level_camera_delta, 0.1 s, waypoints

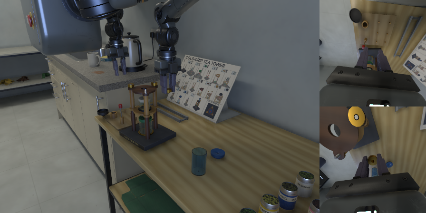R 27 314 947, 1 100 0, 86 -1 51, 27. L -202 306 1200, 8 98 -15, 88 0 47, 28. Base. Camera 1312, -1 38 93, 100 2 0

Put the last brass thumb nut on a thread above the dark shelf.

R444452491499481501495 L501500500501501500500 B500500500
